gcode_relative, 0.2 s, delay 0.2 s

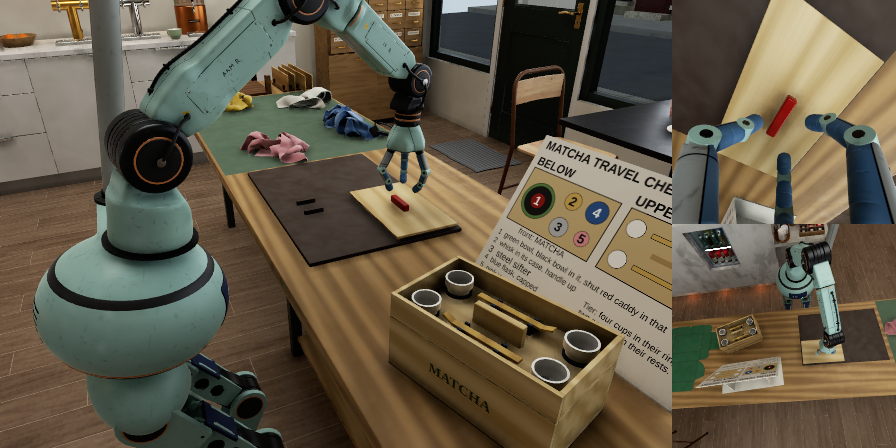R 537 113 84, -3 -1 -100, 100 -2 -3, 55, tips 0 -35 147, 31 18 146, -31 18 147. Base. Camera -55 -878 583, 34 82 -47, 92 -39 -2

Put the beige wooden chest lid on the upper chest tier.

G91 G1 X0.3 Y-0.4 Z-0.4 A0.0 B0.0 C0.0 S55.0
